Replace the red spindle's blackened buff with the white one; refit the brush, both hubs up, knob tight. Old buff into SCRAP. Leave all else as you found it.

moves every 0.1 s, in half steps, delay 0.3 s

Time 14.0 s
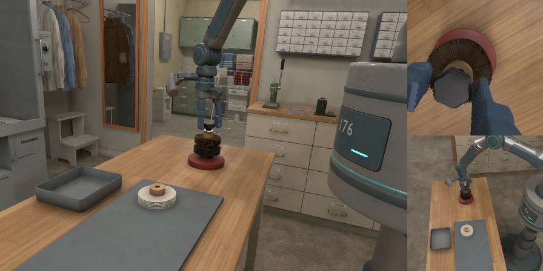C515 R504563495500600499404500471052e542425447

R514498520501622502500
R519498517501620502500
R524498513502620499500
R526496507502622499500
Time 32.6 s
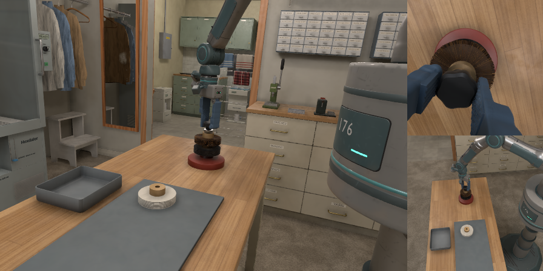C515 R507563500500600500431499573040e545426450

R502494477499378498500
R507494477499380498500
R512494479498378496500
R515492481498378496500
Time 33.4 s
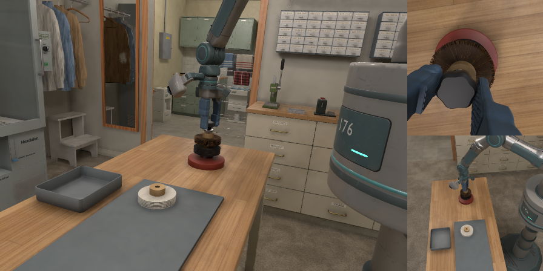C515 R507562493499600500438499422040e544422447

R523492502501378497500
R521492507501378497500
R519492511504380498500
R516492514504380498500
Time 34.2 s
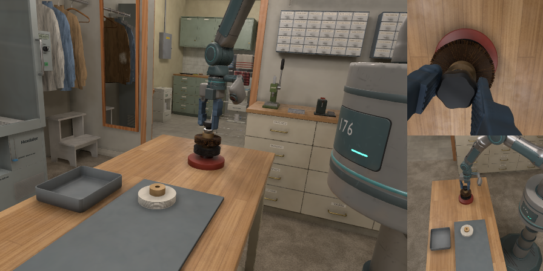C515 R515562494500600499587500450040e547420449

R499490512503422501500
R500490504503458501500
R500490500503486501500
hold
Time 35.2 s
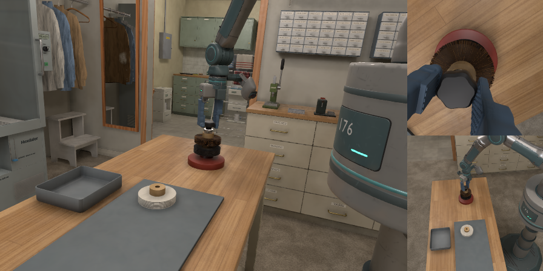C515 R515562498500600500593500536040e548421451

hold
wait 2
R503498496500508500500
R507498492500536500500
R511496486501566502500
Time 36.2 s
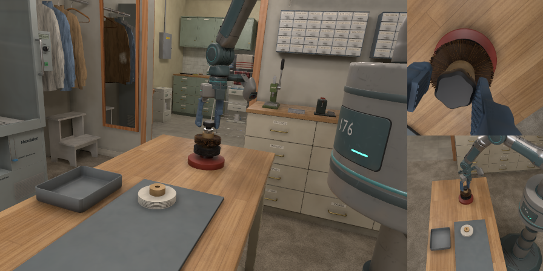C515 R516562497500600500599500514051e548421450

R488496479500616500500
R484496481500616500500
R482498486501614502500
R480498492501614502500
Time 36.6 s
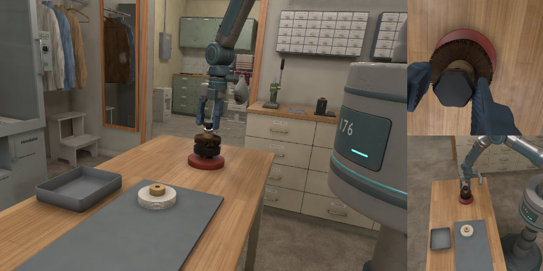C515 R515562493500600501581500441051e547419449

R479498497499614503500
R478496500501614502500
R480496505501614502500
R482496509501612502500
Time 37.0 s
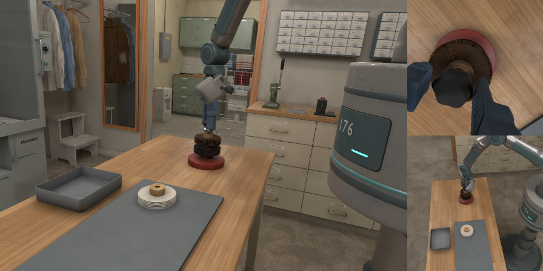C515 R511562491501600500513500401051e544420447

R486496511501600502500
R492498511500580500500
R500498509500546500500
R507496505501516502479
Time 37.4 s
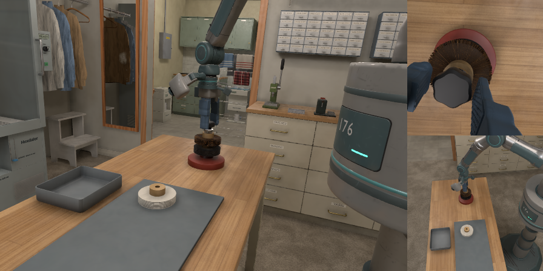C515 R506562492501600500437500422051e543422447

hold
hold
hold
R503496496500492500500
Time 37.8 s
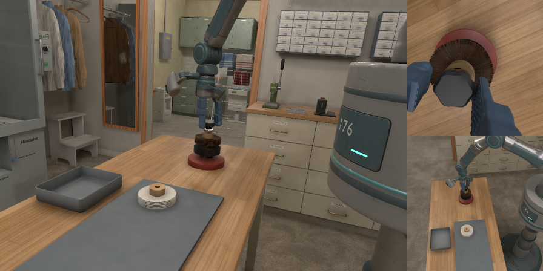C515 R505562494500600499413500451051e543423447

R505496493500466500500
R508496489500434500500
R514496487500408500500
R517496489500394500500
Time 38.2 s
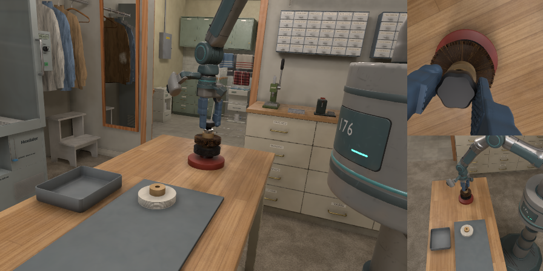C515 R506562494500600499414500449040e543423447

R520494490500388500500
R522494494499386498500
R521494498501386497500
R521494503501384497500
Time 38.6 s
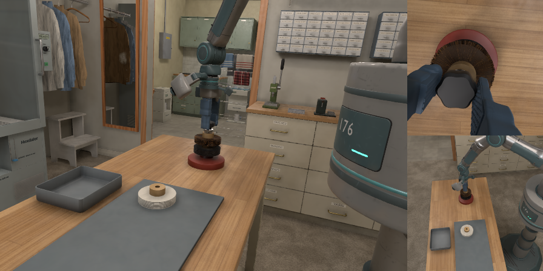C515 R508562492500600500456500410040e544421447

R519494506501384497500
R518494509502386499500
R515492513502386499500
R511492514501386497500
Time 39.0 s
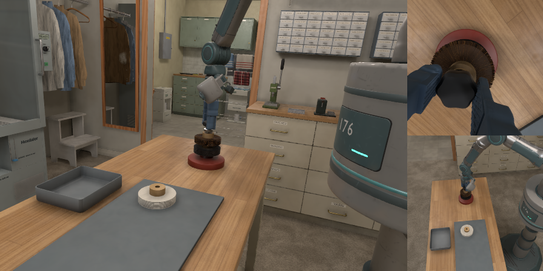C515 R512562492500600500535500406040e546419448

R508492516502386499500
R504494518502388499500
R502494517500400500500
R499494512500420500500
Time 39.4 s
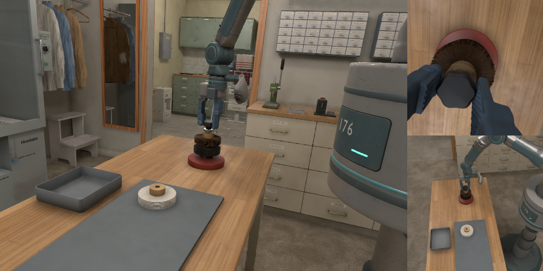C515 R515562495500600500592500460040e547419449

R501494506500454500500
R503496501503482501500
hold
hold
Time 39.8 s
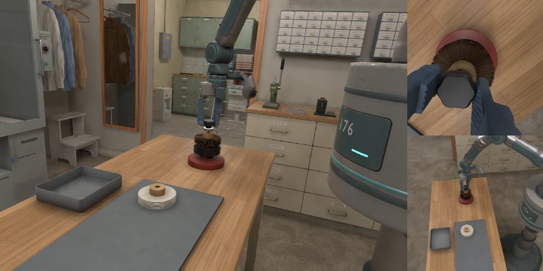C515 R515561498500600500596500529040e548421450

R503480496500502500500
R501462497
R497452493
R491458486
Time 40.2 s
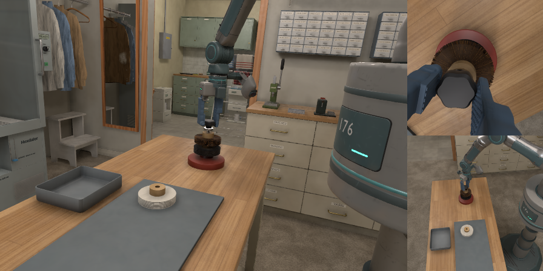C515 R515561498500600501593500536040e548420450

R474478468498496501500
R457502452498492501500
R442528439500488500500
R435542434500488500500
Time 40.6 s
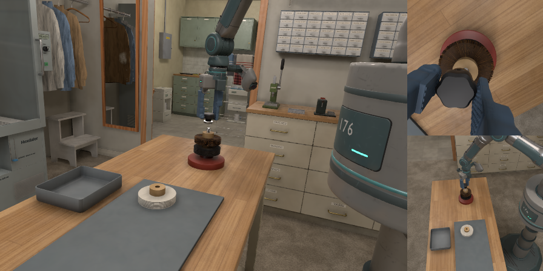C515 R514553497500600501593500536042e549415448

R436550431500488500500
R437552435501488502500
R440558436501488502500
R441560438499488503500
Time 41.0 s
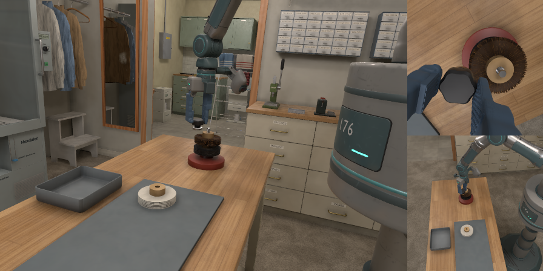C515 R502558487500600500591499542040e541418443

R441564438499488503500
R443566441501488502500
R450572447501490502500
R458572454501492502500
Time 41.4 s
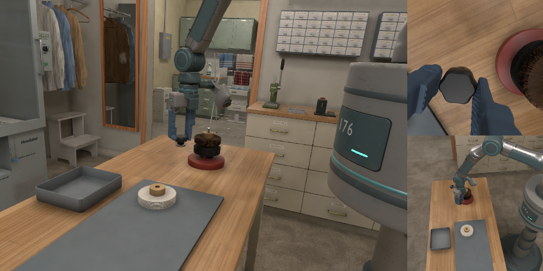C515 R489570474501600500587499550040e531428437

R474566470
R489554486
R500536496499502503500
R503522496500504500519
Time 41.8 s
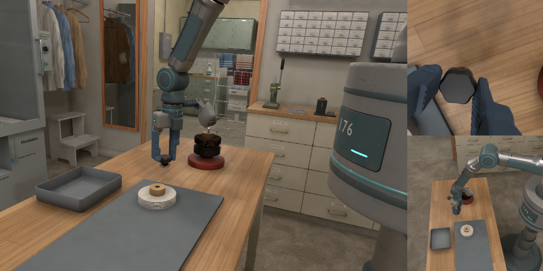C515 R478585463500600500583499556040e522442431

hold
R505518496
R502508499
hold
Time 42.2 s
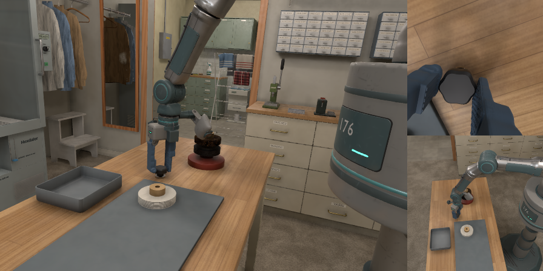C515 R476592462499600500583500555040e521450430

hold
hold
hold
R508480503
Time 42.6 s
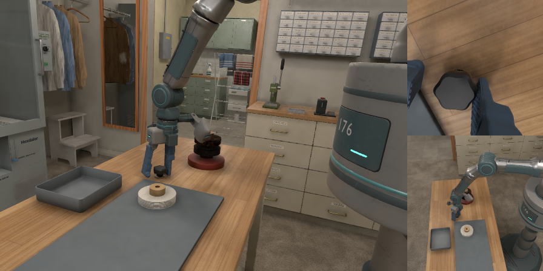C515 R476595462500600500584499555060e521452430

R513460505498502501500
R515430508
R516414510500504500500
R527406524500508500500
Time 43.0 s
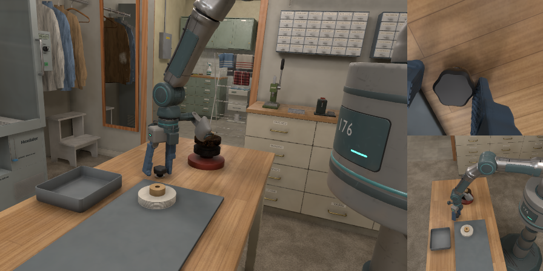C515 R477593462500600500584500555060e521451430

R546412540500512500500
R562422554500514500500
R569432560500516500500
R573444563499518498500
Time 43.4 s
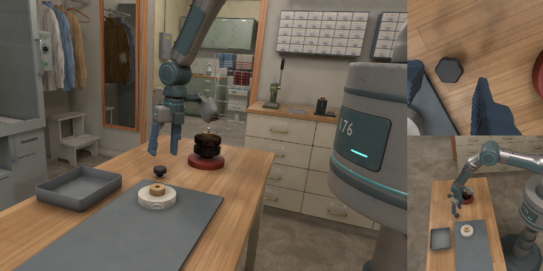C515 R482577466499600500586500551060e524436432

R574450566499520498500
R576458570499520498500
R578464569502520499500
R577474567502520499500
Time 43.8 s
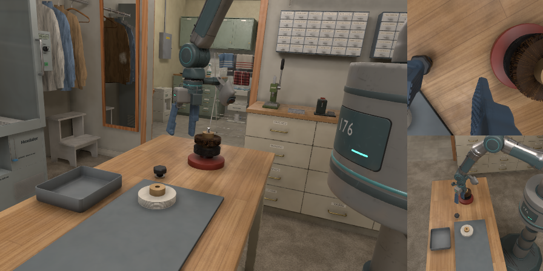C515 R495564478499600500591501541060e534422438

R570484562502518499500
R554498547499514498500
R534508528499508498500
R517508512
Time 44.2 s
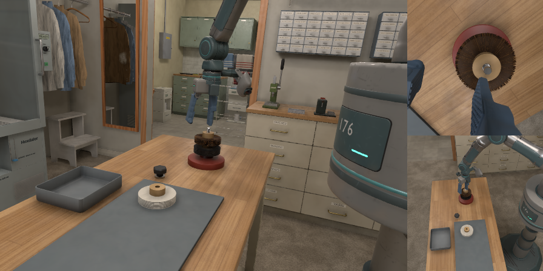C515 R511558492499600500596501528060e545417446

hold
hold
hold
R501516497
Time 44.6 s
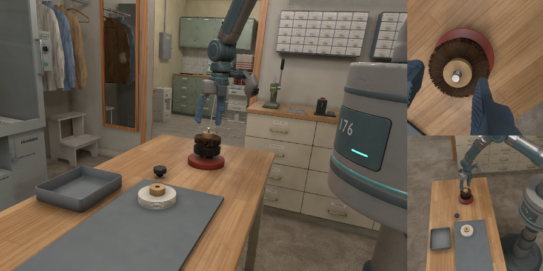C515 R517559498500600500597500523060e550419450

R501534497
R500542496
R499536498
R496528495501498502500
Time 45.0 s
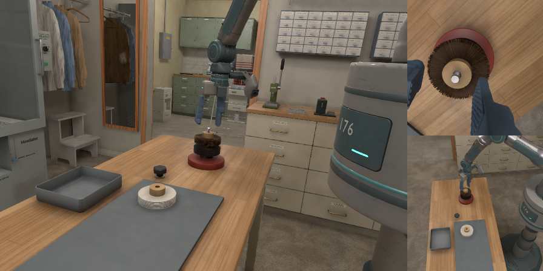C515 R517561498500600500597500523060e549419451

R493522495
R494510496
hold
hold
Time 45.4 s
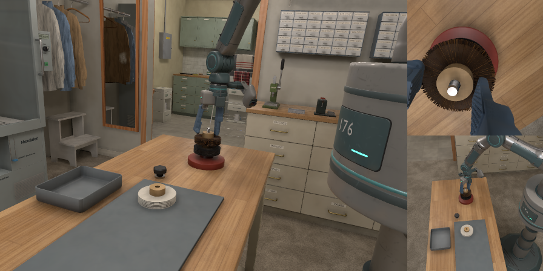C515 R516569498500600500597500524060e548426452

R502496499500500500470
hold
hold
R503498496
hold
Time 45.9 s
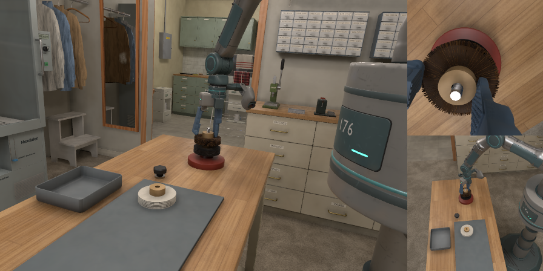C515 R515570498500600500597500524060e547428452

hold
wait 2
R501478497
R501458497
R502434499
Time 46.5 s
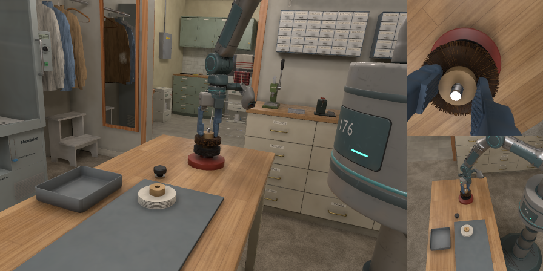C515 R515570498500600500597500524040e547428452

R504424498
R503420496
R501424493
R499448474500496500500
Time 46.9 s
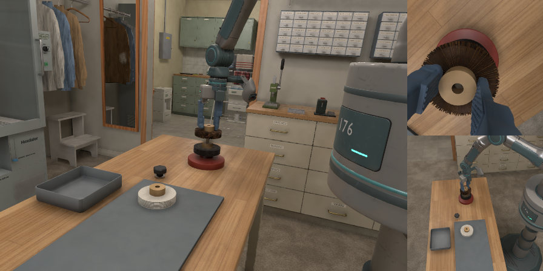C515 R515561498500600500597500524040e548422451

R495474449500492500500
R491512422500488500500
R489536408500488500500
R489558405500486500500
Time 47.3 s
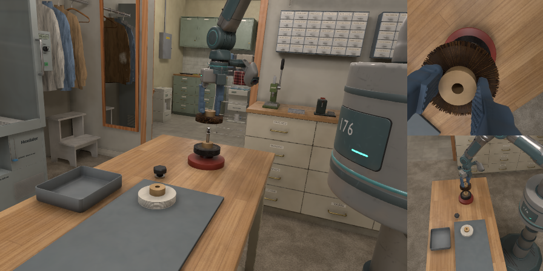C515 R515549494500600500597500525040e550411447

R489568410500486500500
R491580418498486501500
R494586427498488501500
R496594442498490501500
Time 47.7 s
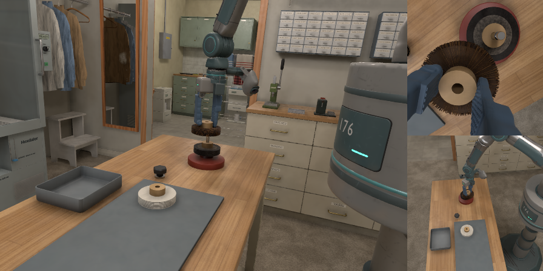C515 R512558477500600501594500534040e544410441

R497598453500492500500
R498588472501494502500
R500570487
R503546496
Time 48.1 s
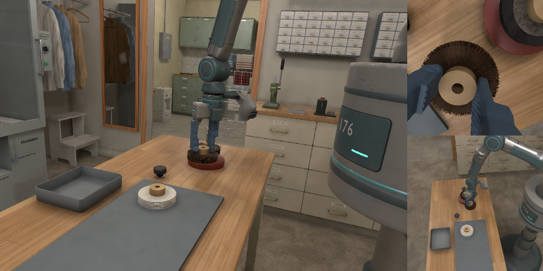C515 R510577463500600500591500541040e535421439

R503528496500500500520
hold
R501500497
hold
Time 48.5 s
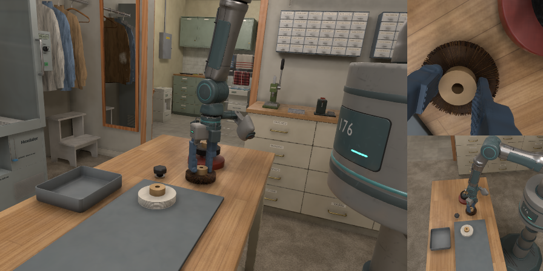C515 R510590461500600500590500543040e531434440

hold
hold
R508482503500502500500
R513466505
R512440512501504502500
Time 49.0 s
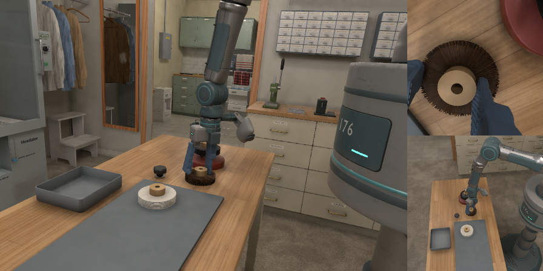C515 R510591461500600500590500543060e531436440

R509424518500504500500
R507414537500508500500
R510418553500510500500
R514426569500512500500
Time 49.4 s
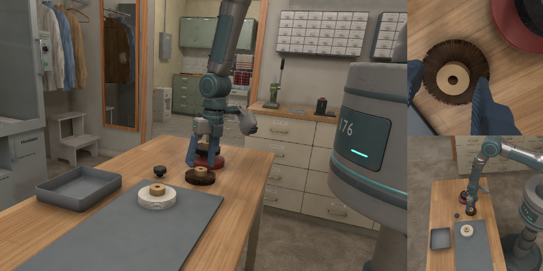C515 R511583463499600500591500541060e533430440

R513432578500514500500
R514440584499514498500
R515448586500514500500
R515460582500512500500
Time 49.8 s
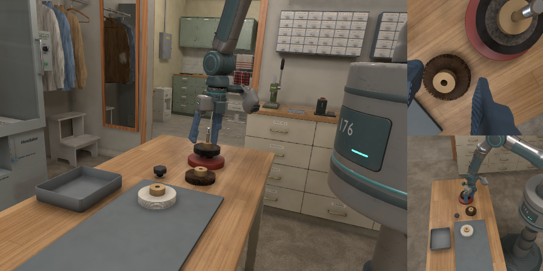C515 R513568474499600500594500535060e540418442

R514472575502512499500
R509490556502508499500
R507504532502506499500
R503506512
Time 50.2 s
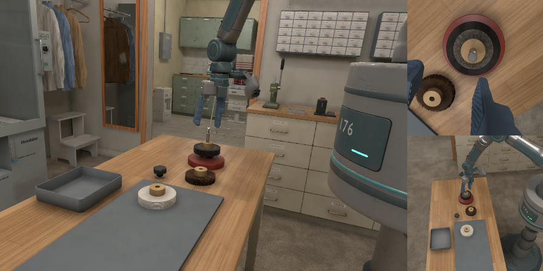C515 R516558491499600500597501526060e548415447

R502500504
hold
hold
R501512497
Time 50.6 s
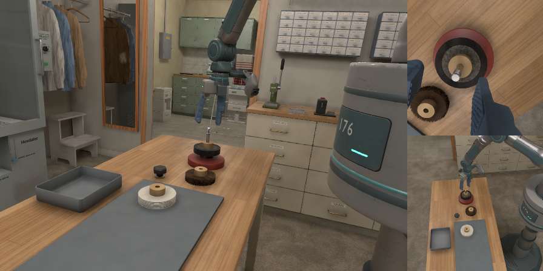C515 R517559498500600500597500522060e550418450

R501528497
R501546497
R500554500
R501558497
R501554497
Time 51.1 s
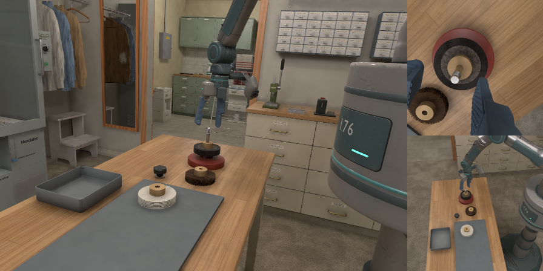C515 R517562498500600500597500522060e549421451

R501542497501498502500
R498530496
R496520495
R493514495500498500500
